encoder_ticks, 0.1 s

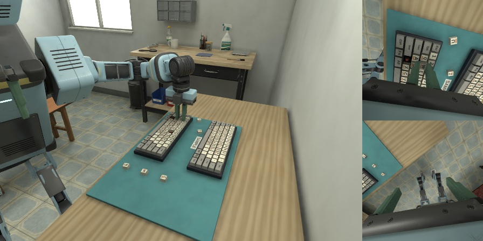R joints 146 8 -74 99 -63 104 -82, 365 26 263, 0 0 -100, 0 -100 0, 110. L joints -19 70 65 116 83 -107 120, 311 566 50, 0 1 -100, 92 39 0, 15. Torso joints 329. Base. Camera 812 57 441, -61 62 -50, 71 71 2
3713,2140,1206,3176,1336,3229,1114,110,1834,2840,2789,3368,2993,835,3419,15,329,0,0,2048

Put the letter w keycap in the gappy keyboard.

3713,2140,1206,3176,1336,3229,1114,110,1835,2840,2789,3368,2993,834,3419,30,329,0,0,2048
